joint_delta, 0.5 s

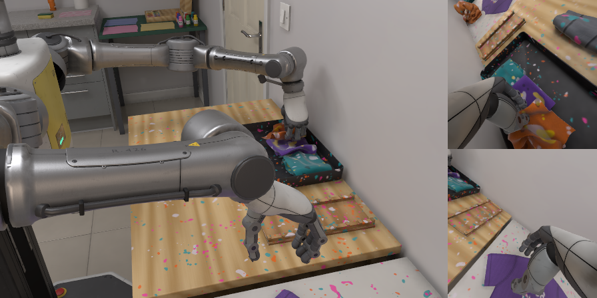R joints 87 110 -94 105 -81 49 -168, 514 -497 981, -8 1 -100, 100 0 -8, 59, tips 12 13 134, 25 88 135, 7 88 135, -11 89 131. L joints 78 27 -64 62 83 -81 -45, 767 103 852, 9 45 -89, 0 89 45, 0, tips 17 -43 133, 25 -59 135, 6 -61 135, -11 -55 132. Torso joints 630. Base. Camera 350 -932 1427, 17 85 -49, 98 -22 -4

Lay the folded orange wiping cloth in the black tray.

R500500500500500500500501t500500500i500499500m500500500r500499500 L499494499496497503500501t500495499i500503499m501502499r500498500 B500500500
